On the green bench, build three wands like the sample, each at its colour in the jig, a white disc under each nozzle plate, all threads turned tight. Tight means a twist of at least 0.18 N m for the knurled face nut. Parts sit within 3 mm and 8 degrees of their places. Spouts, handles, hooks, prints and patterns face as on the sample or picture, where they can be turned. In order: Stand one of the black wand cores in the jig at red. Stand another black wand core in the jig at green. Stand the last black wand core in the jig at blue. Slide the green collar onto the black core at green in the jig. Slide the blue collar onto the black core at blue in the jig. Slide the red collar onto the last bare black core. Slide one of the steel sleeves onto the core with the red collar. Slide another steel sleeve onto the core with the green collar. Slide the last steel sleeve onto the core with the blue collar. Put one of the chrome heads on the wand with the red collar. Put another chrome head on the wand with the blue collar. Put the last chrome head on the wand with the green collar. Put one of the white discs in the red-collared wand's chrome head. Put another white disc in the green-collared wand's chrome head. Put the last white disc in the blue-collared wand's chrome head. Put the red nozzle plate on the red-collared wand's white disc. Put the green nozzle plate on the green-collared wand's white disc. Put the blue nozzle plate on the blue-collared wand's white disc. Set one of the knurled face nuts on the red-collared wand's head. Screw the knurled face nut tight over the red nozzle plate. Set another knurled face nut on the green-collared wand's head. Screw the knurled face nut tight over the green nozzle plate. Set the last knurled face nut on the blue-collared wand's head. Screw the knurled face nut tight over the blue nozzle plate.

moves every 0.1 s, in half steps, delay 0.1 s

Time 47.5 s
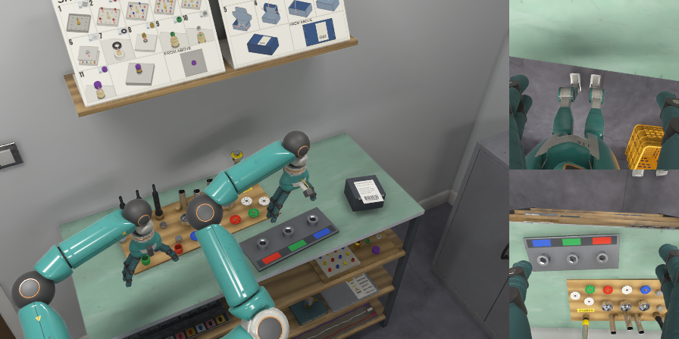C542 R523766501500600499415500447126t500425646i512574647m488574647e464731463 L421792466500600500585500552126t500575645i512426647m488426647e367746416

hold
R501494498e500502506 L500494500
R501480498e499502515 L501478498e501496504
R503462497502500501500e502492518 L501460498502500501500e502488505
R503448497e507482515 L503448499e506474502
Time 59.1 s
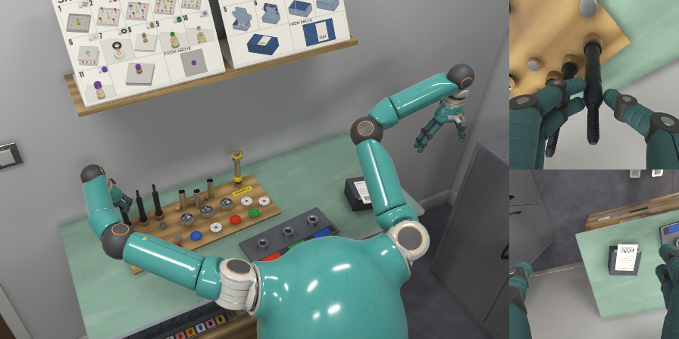C542 R639744549500600500404500473126t500425646i512574647m488574647e576720530 L379810547511592537405499531017t500518645i512484647m488484647e407754459

Lt500501500i500505500m500500499
Lt500499499i500501499m500503499
Lt500492497i500505498m500507498
Lt500486494i500508496m500511496
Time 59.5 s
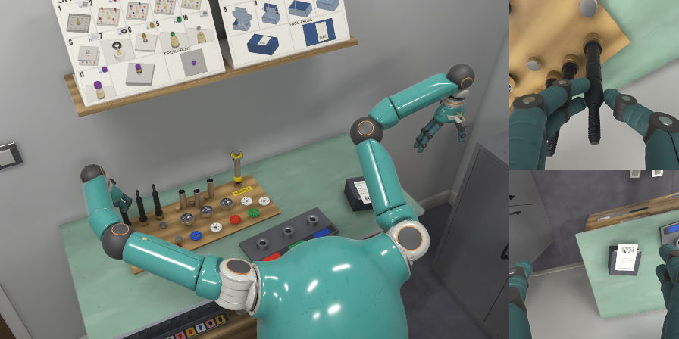C542 R639744549500600500404500473126t500425646i512574647m488574647e576720530 L379810547511592537405499531015t500518646i512488647m488485647e407754459

L500496500t500487495
L500480500
L503460499
L513452494
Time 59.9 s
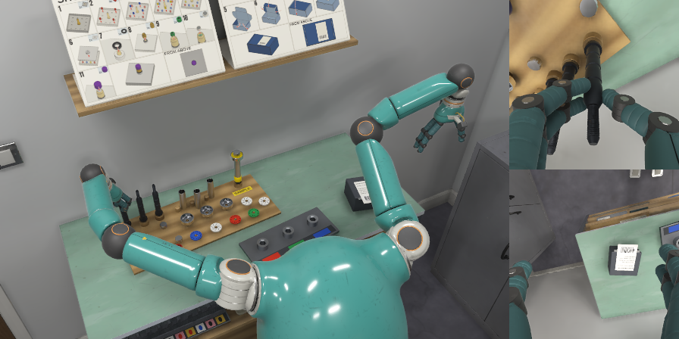C542 R639744549500600500404500473126t500425646i512574647m488574647e576720530 L379809547511592536405499532012t500516645i512488646m488486647e407753459

L530456487501502498500
L559468477499508497500
L584480468498516499500m500511496e492468444
L595488466500522500500t500487495i500508497e492474444
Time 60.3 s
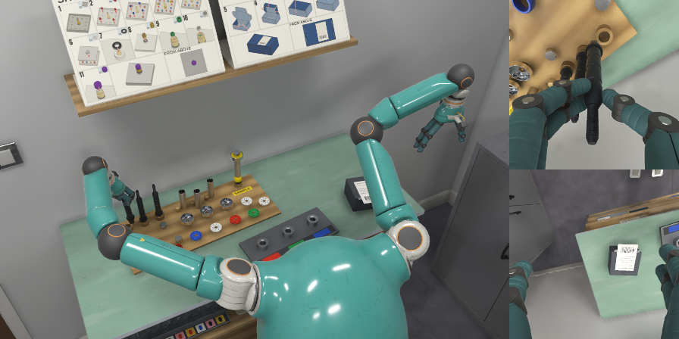C542 R639744549500600500404500473126t500425646i512574647m488574647e576720530 L387799544513592536406500534011t500516645i512489646m488486647e406749453

L599492468501526498500t500485494i500509496m500513495e495484454
L601498468499528497500i500509496m500514494
L599490472500530500500
L599498472500530500500
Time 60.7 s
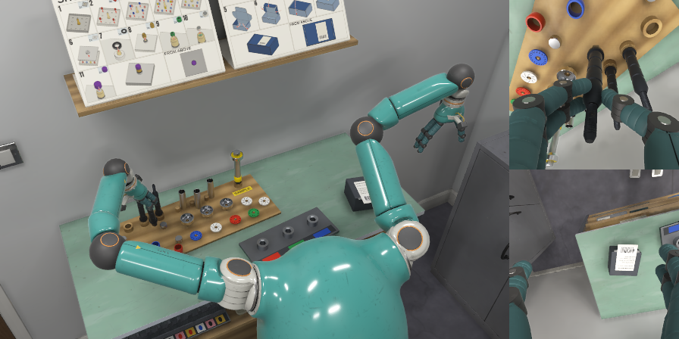C542 R639744549500600500404500473126t500425646i512574647m488574647e576720530 L408797536519592534414499550010t500515645i512489646m488486647e405744442

L602496477501528498500
L601496479499528497500
L600496481498530499500
L602498483500530500500
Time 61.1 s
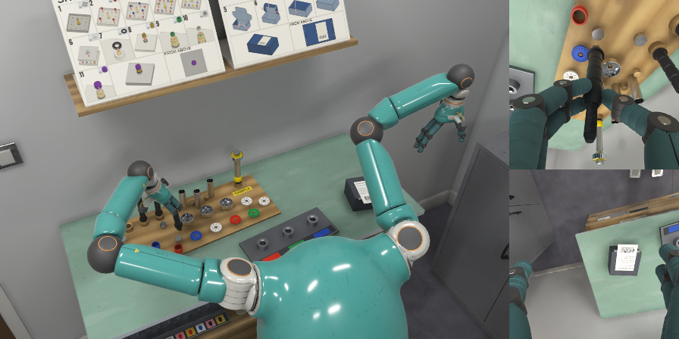C542 R639744549500600500404500473126t500425646i512574647m488574647e576720530 L430796531525592529426499568010t500515645i512489646m488486647e405743440

L603500486501528498500
L604500489501528498500e503496533
L603502490500528500500e508496543
L603502492500528500500e510502550
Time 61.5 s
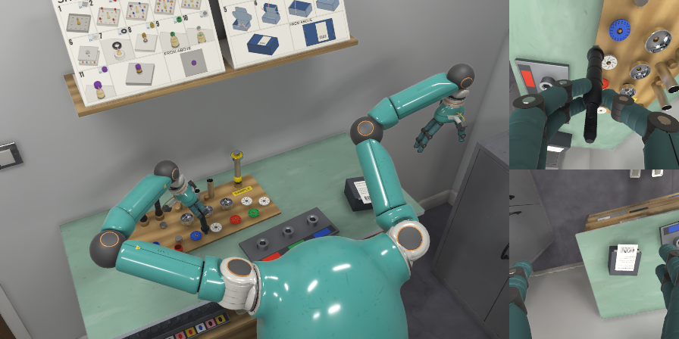C542 R639744549500600500404500473126t500425646i512574647m488574647e576720530 L453796527531592523443499582010t500515645i512489646m488486647e406743445

L604504495499528497500e514502560
L603500497501528498500e521502567
L603504499500528500500e523506572
L604508501500528500500e531506579
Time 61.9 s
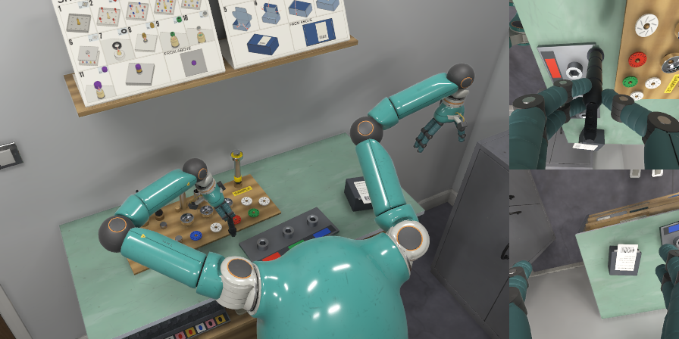C542 R639744549500600500404500473126t500425646i512574647m488574647e576720530 L475797526535592516462499592010t500515645i512489646m488486647e409743458

L602510505500526500500
L585510505501518498500
L565514502501508498500
L535510502
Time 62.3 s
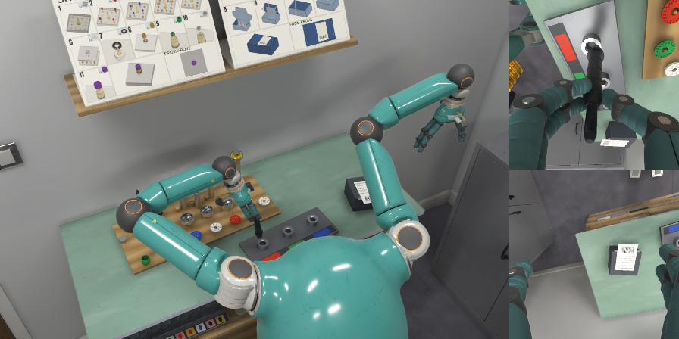C542 R639744549500600500404500473126t500425646i512574647m488574647e576720530 L497799526537593509479499598010t500515645i512489646m488486647e416744474

L510502502500502500500
hold
L498500499
hold
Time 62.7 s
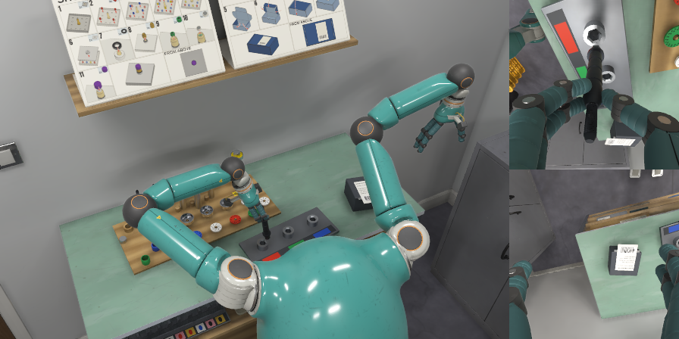C542 R639744549500600500404500473126t500425646i512574647m488574647e576720530 L501800526537592509481499598010t500515645i512489646m488486647e419745478

hold
L502510501493498512500
L504520501487498523500
L504522501489500517500i500508497m500515494
L503524499
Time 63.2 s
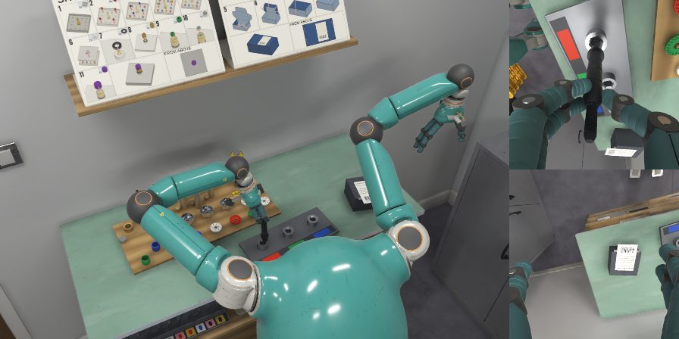C542 R639744549500600500404500473126t500425646i512574647m488574647e576720530 L501801526531595506480501598010t500515645i512489646m488486647e422744482

L501516498
hold
hold
hold
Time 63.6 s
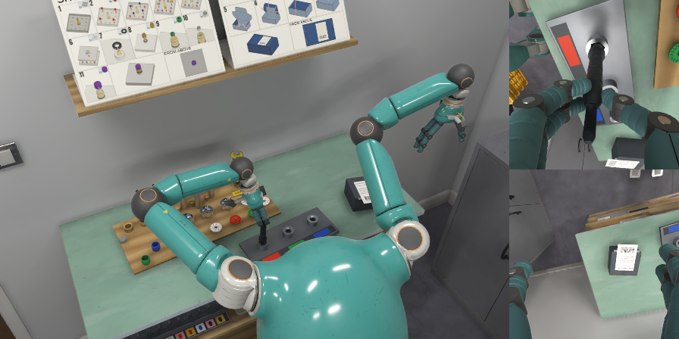C542 R639744549500600500404500473126t500425646i512574647m488574647e576720530 L501805526526596503480503598010t500515645i512489646m488486647e423745484

L500504500500516500500
L498504499500534500500
L499504502500540500500
L499506502500540500500
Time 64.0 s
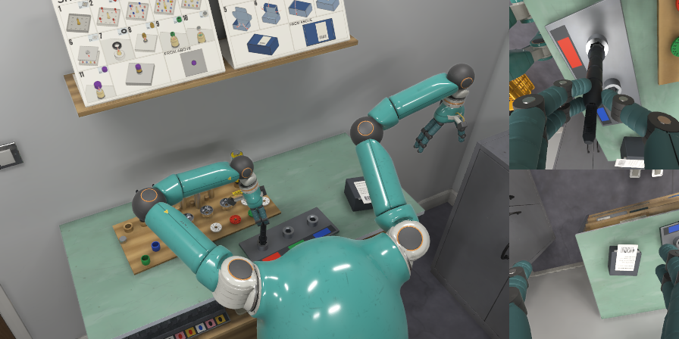C542 R639744549500600500404500473126t500425646i512574647m488574647e576720530 L502805526526596501487502599010t500515645i512489646m488486647e424746485

L500506500500540500500
L500506500500538500500
L501506503500538500500e512504515
L502506501500540500500
